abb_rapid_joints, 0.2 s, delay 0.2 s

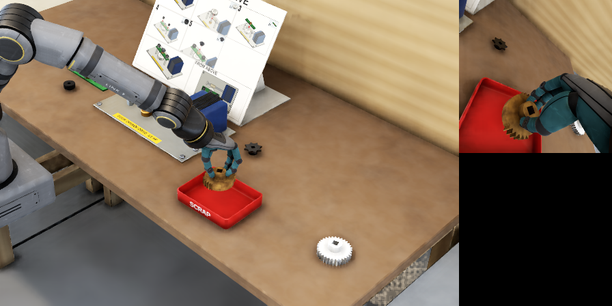R joints 74 30 25 97 19 25 -49, 416 -367 87, 0 0 -100, 94 -35 0, 21, tips 13 22 104, 21 56 105, 5 55 105. Torso joints 536. Base. Camera -460 -1306 1058, 56 58 -58, 73 -68 2
MoveAbsJ [73.5,29.6,24.8,97.2,18.7,25.5,-49.1], vmax, fine, tool0;
g_MoveTo 20.5;
Set_thumb [12.8,21.9,104.4];
Set_index [20.7,55.5,105.3];
Set_middle [5.0,54.5,105.0];
Set_torso [535.9];
Set_base [0.0,0.0,0.0];

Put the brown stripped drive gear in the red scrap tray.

MoveAbsJ [73.4,30.7,24.8,97.5,18.6,23.9,-49.5], vmax, fine, tool0;
g_MoveTo 5.6;
Set_thumb [15.0,40.5,98.5];
Set_index [19.0,45.9,102.5];
Set_middle [4.8,46.7,102.0];
